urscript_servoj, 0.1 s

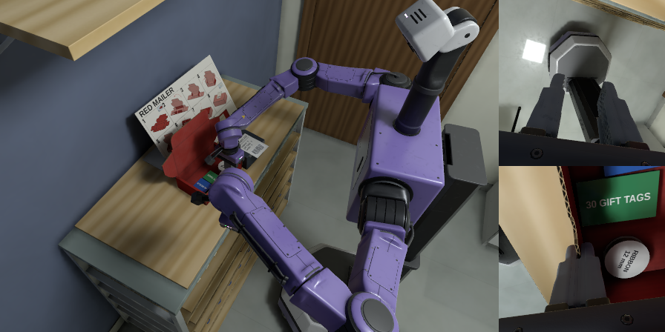R joints 85 14 79 74 62 92 -38, 538 -15 926, 0 0 -100, 95 -31 0, 2. L joints 170 76 25 120 89 105 -2, 394 301 1154, -1 -26 -97, -7 -96 26, 36. Torso joints 823. Base. Camera 253 736 1927, 17 -61 -77, -96 -30 2
servoj([1.4893, 0.2358, 1.3764, 1.2922, 1.0736, 1.6104, -0.6696]) # right
rq_move(249) # right
servoj([2.9626, 1.3186, 0.4336, 2.0955, 1.5525, 1.8332, -0.0266]) # left
rq_move(157) # left
set_torso([0.823])
set_base([0.000, 0.000, 0.0000])

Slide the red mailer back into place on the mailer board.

servoj([1.4846, 0.2363, 1.3783, 1.2972, 1.0733, 1.6036, -0.6613]) # right
rq_move(255) # right
servoj([2.9568, 1.3115, 0.4374, 2.0909, 1.5588, 1.8294, -0.0272]) # left
set_base([0.000, 0.000, -0.0004])
